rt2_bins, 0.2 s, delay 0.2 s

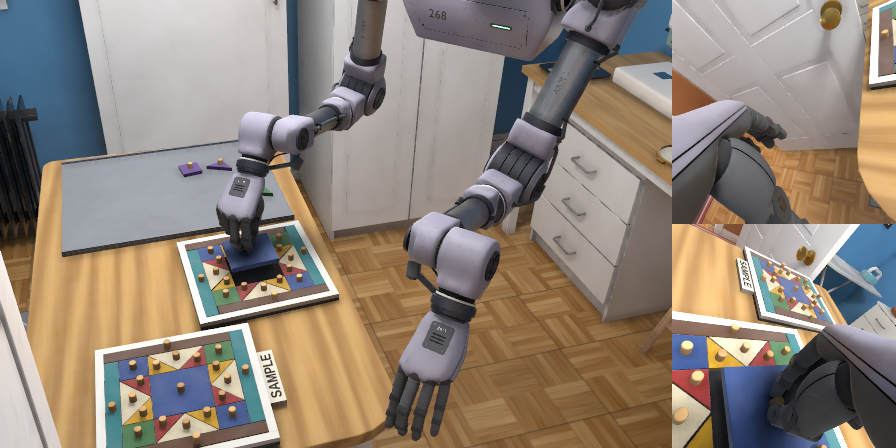R 387 -289 68, 1 1 -100, 98 20 1, 5, tips 15 35 124, 21 57 126, 5 54 125, -12 41 59, -28 39 53. L 594 186 104, 0 0 -100, -100 0 0, 96, tips 15 12 123, 26 -105 124, 5 -106 125, -16 -106 122, -40 -102 103. Base. Camera 1268 463 894, -70 -44 -56, -54 84 1

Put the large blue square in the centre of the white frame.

0 128 128 121 128 128 128 255 128 128 128 128 128 128 128 128 128 128 128 128 128 128 128 128 128 128 128 128 128 0 128 128 128 128 128 128 128 128 128 128 128 128 128 128 128 128 128 128
